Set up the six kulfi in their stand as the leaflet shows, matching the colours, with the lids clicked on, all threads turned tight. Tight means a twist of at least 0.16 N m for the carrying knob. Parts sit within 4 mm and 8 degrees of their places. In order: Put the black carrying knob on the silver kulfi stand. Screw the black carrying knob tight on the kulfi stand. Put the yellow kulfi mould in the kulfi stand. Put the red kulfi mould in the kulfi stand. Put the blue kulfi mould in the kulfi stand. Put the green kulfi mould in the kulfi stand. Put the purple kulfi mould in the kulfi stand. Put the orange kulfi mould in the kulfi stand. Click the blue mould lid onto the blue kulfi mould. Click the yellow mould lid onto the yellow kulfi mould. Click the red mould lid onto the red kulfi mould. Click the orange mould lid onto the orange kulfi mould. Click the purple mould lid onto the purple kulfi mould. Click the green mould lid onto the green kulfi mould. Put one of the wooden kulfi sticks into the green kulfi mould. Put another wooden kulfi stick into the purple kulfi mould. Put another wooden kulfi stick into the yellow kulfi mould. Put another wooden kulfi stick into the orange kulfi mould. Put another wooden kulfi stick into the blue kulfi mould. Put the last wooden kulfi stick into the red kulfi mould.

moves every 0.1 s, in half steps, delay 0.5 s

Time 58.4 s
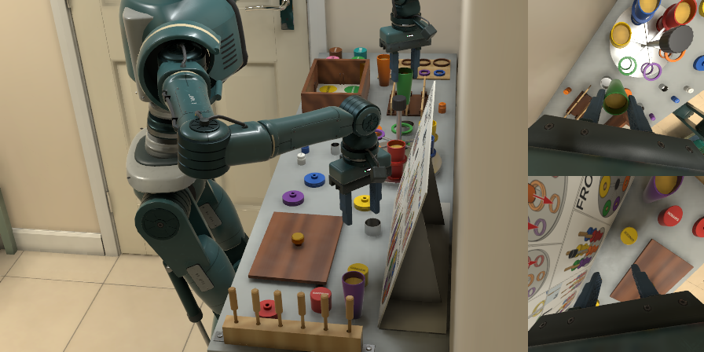C531 R528725574500600500413501451054e460663542 L566711697500600500404500472039e520657756

R493502463
R499500488
hold
hold
hold
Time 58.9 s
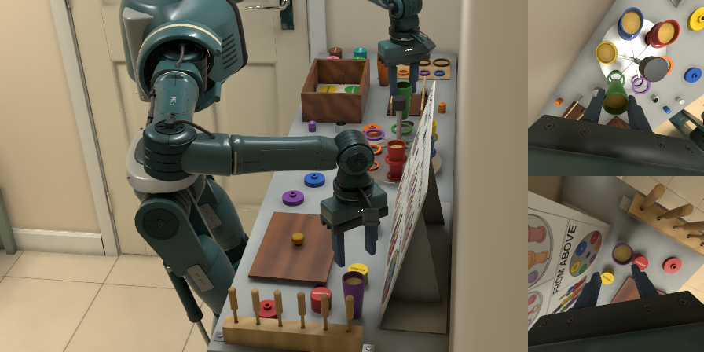C531 R523726544500600501411501455054e448662541 L565715688500600500404500472039e522659750

hold
L499498502
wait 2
L500500500
hold
L500502500
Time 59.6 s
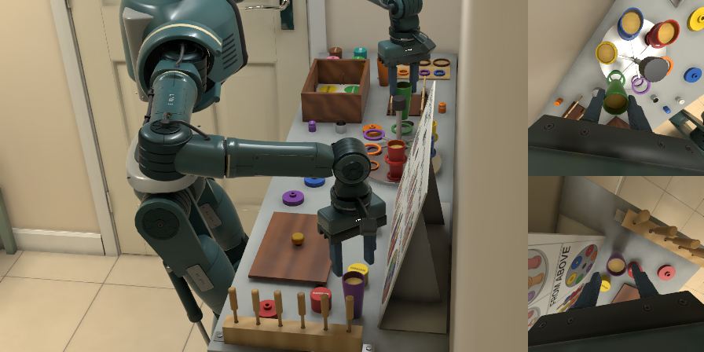C531 R522726540500600500410500456054e447662541 L565715688500600500404500472039e522659750

L500516500
L498532499
L498546499
R500504500 L500552500
R498514499 L500554500e499522497
R498528499e502502501 L500552500e498518495
R498538499e504512500 L500542500
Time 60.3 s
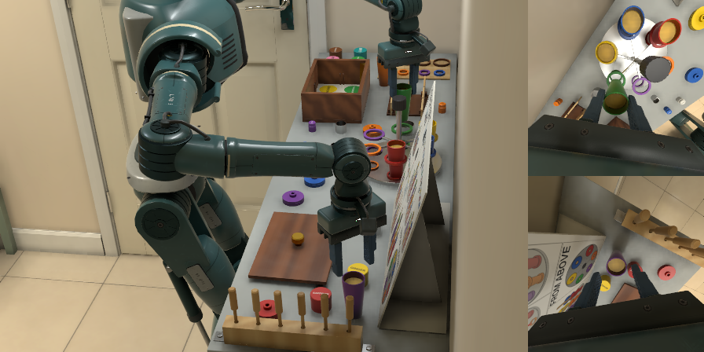C531 R522726540500600500410500456054e447662541 L564718688500600500404500472039e522660750

R498542499 L500532500
R500532500 L501518498
R499524502 L497516501
R500512500
R500504500
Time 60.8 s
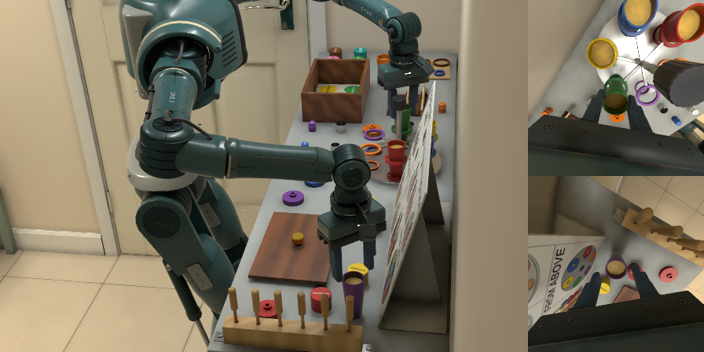C531 R521730540500600500410500456054e447661541 L564731688500600500404500472039e522665749

hold
R500500500500500500460
R500500500500500500460
R500500500500500500460
R500502500500500500460
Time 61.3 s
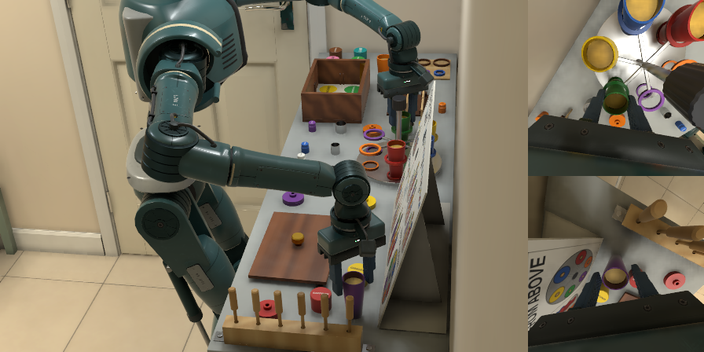C531 R521737539500600500410500456054e448662541 L564734688500600500404500472039e522667749

hold
hold
L500506500502500501515
hold
hold
